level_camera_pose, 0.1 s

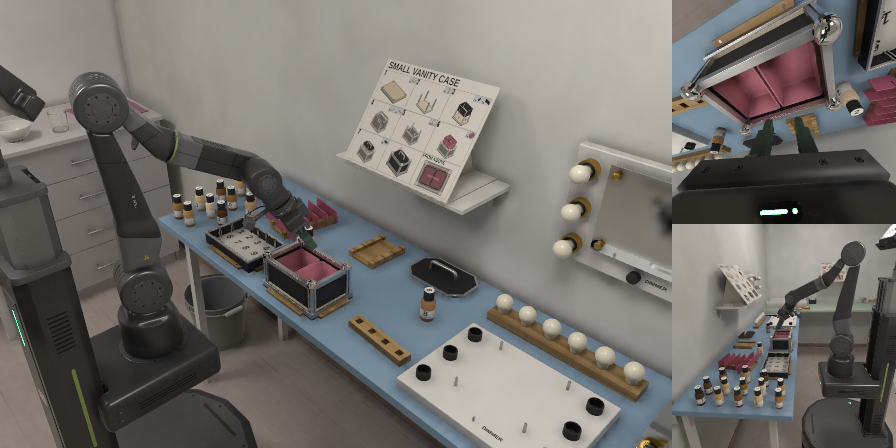R -66 768 1246, 45 87 22, -42 -2 91, 30. Base. Camera 908, 0 50 87, 100 0 0
R483692561545587522458498591030 B500500500

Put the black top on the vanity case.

R491691560546588510483497599030
